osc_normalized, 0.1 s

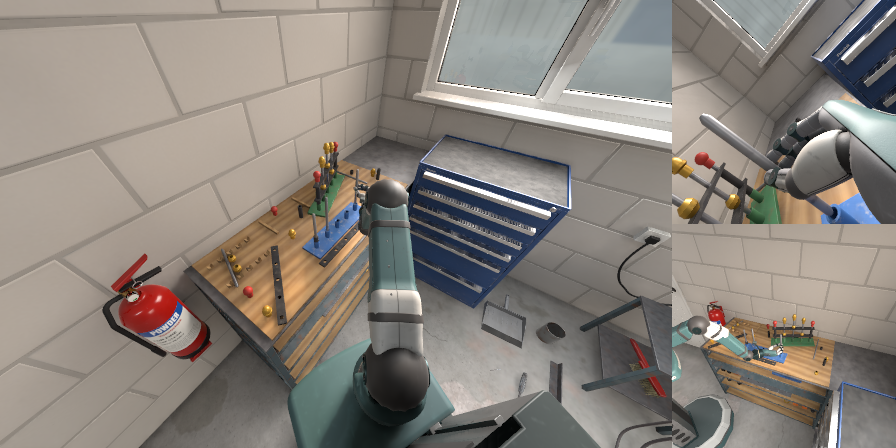R 740 -314 162, 99 17 1, 17 -98 -5, 5, tips 15 35 124, 25 55 125, 6 57 125. Base. Head -25 45. Camera 14 138 776, 64 -30 -71, -42 -91 0

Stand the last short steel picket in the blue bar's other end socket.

[0.002, 0.001, -0.034, 0.000, 0.000, 0.000, 1.00, 0.000, 0.000, 0.000, 0.000, 0.000, 0.000, 0.000, 0.000, 0.000, 0.000, 0.000, 0.000, 0.000, 0.000]
